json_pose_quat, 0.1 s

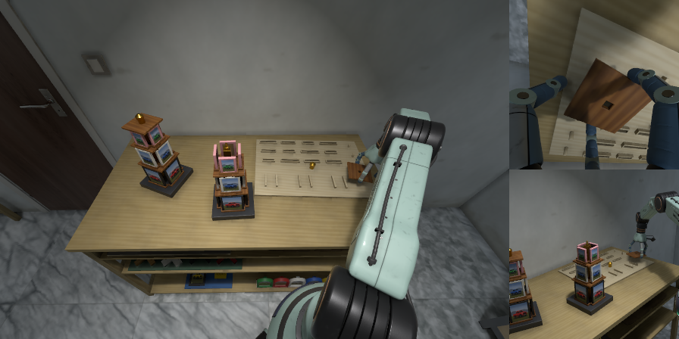R 285 -597 59, 6 8 -99, 72 69 10, 99, tips 0 -51 147, 57 26 147, -54 25 147. Base. Head -34 47. Camera 35 165 764, 56 -38 -74, -56 -83 0
{"arm": {"position": [0.285, -0.597, 0.059], "rotation": [0.012, 0.393, 0.918, 0.049], "gripper": 0.099, "thumb": [0.000, -0.051, 0.147], "index": [0.057, 0.026, 0.147], "middle": [-0.054, 0.025, 0.147]}, "base": [0.000, 0.000, 0.000], "head": [-0.593, 0.826]}

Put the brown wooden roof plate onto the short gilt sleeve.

{"arm": {"position": [0.291, -0.582, 0.079], "gripper": 0.085, "index": [0.041, 0.023, 0.148], "middle": [-0.038, 0.022, 0.148]}}
